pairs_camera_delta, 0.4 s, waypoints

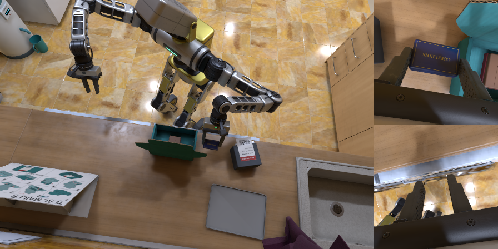R -444 -160 1061, -2 74 68, -99 -10 8, 34. L 115 83 1031, -13 78 61, -99 -17 1, 69. Base. Camera 1120, 5 -37 -93

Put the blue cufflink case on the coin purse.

R: position x=+0 y=+0 z=+0 | L: position x=-155 y=-13 z=+33 rotation rx=-8.4 ry=-2.1 rz=-3.1 grip=-10 | base forward=+0 left=+0 turn_left=+0.0
